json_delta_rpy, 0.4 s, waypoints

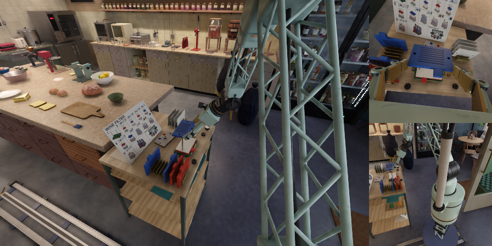R 784 -66 1048, 45 41 -80, 76 -65 9, 150. Base. Head -16 37. Camera 64 185 1666, 77 -23 -60, -28 -96 0

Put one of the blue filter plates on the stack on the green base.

{"arm": {"position": {"x": 10.6, "y": -20.1, "z": -12.8}, "rotation": {"roll": 9.5, "pitch": -1.3, "yaw": 1.5}, "grip": 0.82}, "head": {"pan": 0.1, "tilt": 0.1}}
